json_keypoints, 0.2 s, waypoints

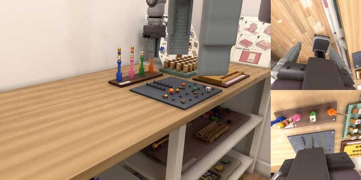R 343 -531 108, 0 -1 -100, -77 -63 1, 19. L 469 198 254, 0 0 -100, 0 -100 0, 94. Base. Camera 576 457 303, -15 -93 -33, -99 15 3
{"right": {"points": [343.4, -529.8, 227.8, 358.3, -518.2, 107.7, 328.0, -543.0, 108.0]}, "left": {"points": [469.8, 197.6, 374.2, 469.5, 140.7, 254.2, 469.5, 254.7, 254.3]}, "base": [0.0, 0.0, 0.000]}

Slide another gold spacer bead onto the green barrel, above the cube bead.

{"right": {"points": [318.9, -491.9, 207.7, 334.6, -479.7, 87.7, 303.6, -503.6, 87.7]}, "left": {"points": [470.1, 197.4, 374.1, 469.9, 140.3, 254.2, 469.9, 254.3, 254.1]}, "base": [0.3, 0.3, 0.001]}
